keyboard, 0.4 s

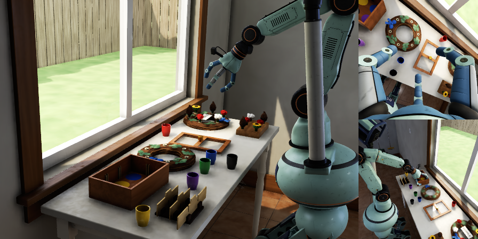R 156 375 1712, -54 82 20, 35 1 94, 88, tips 0 -57 147, 43 25 147, -43 25 147. Base. Camera 716, 1 30 95, 100 -4 0

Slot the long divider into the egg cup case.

> a18 f24 s101 q21 l7 x31 thumb 0 11 0 index -12 -7 0 middle 13 -7 0
